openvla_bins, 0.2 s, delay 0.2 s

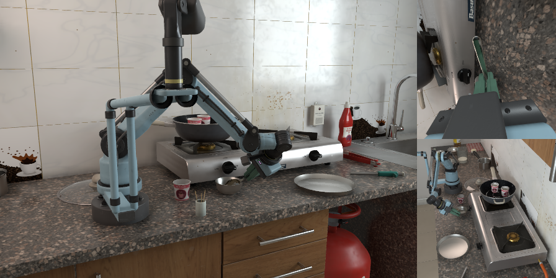R 136 117 1249, -34 52 78, 53 80 -30, 7. Camera 1245, 0 -98 -21

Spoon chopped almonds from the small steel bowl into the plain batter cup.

127 128 127 114 134 126 15
